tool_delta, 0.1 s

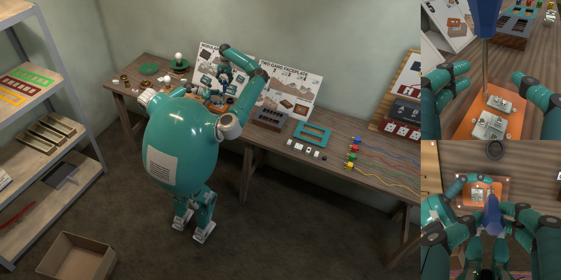R 83 1130 1536, 1 100 2, 93 0 -36, 14, tips 0 -15 146, 12 17 146, -12 15 146. L 77 1257 1531, 94 33 -11, -12 1 -99, 50, tips 0 34 145, 12 -33 147, -12 -33 147. Base. Camera 2171, 0 73 68, 100 0 0

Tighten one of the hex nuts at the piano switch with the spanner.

R499500499501501456486t500511496i500488496m500495498 L500500500500500500501t500500500i500500499m500500500 B500500500
